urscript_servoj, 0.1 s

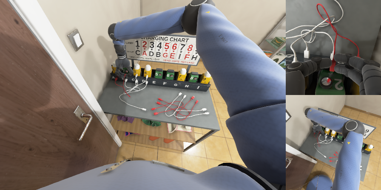R joints 98 0 -111 75 -71 14 80, 814 176 97, -1 1 -100, 6 100 1, 4, tips 0 -15 158, 15 11 159, -15 13 160. Torso joints 704. Base. Camera 134 0 713, 62 2 -79, 3 -100 0
servoj([1.7166, -0.0035, -1.9337, 1.3161, -1.2457, 0.2371, 1.3951])
rq_move(248)
set_thumb([0.000, -0.015, 0.158])
set_index([0.015, 0.011, 0.159])
set_middle([-0.015, 0.013, 0.160])
set_torso([0.704])
set_base([0.000, 0.000, 0.0000])

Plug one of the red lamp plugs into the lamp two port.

servoj([1.7211, -0.0121, -1.9403, 1.3023, -1.2534, 0.2451, 1.3743])
rq_move(255)
set_thumb([0.000, 0.000, 0.149])
set_index([0.015, 0.000, 0.153])
set_middle([-0.015, -0.001, 0.153])
set_base([0.000, 0.000, -0.0002])
